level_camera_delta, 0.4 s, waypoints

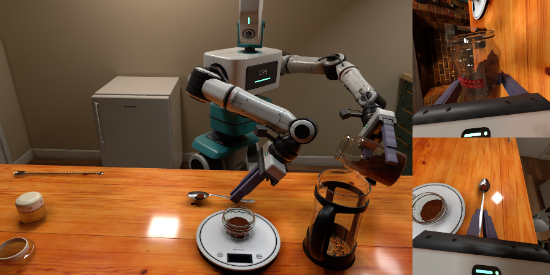R 83 496 684, -60 80 7, 11 0 99, 10. L 459 412 678, -24 44 -86, -4 88 46, 96. Camera 524, 0 42 91, 100 0 0

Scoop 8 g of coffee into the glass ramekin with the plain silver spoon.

R520460505501459483490 L500498501500500500490
